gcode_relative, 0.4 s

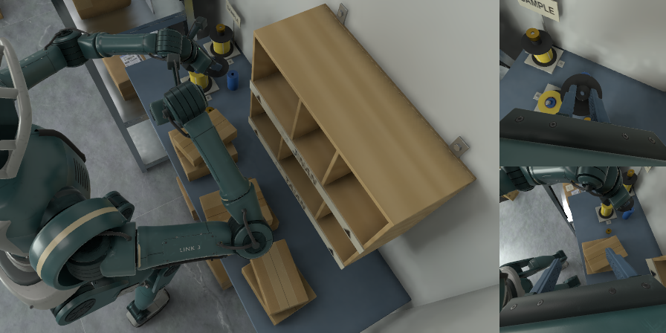R 381 -92 313, 19 54 -82, 94 -34 0, 82. L 628 47 150, 62 -8 -78, -13 -99 0, 24. Base. Camera 116 -558 1053, 34 29 -90, 69 -72 2

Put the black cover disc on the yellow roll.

T2 G91 G1 X-18.6 Y55.3 Z-10.8 A0.0 B0.2 C7.4 S0.0
